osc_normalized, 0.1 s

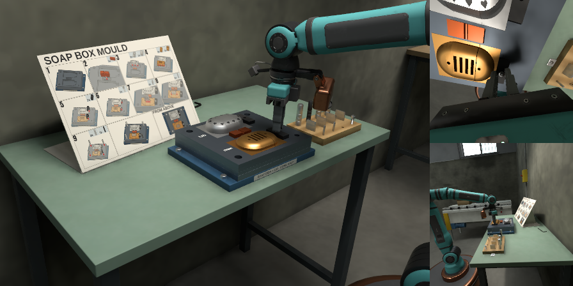R 508 67 913, 0 0 -100, 36 -93 0, 17. Camera -72 929 1332, 62 -66 -42, -72 -69 3

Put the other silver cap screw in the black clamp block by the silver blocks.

[-0.007, -0.050, 0.073, 0.000, 0.001, 0.083, 0.70]
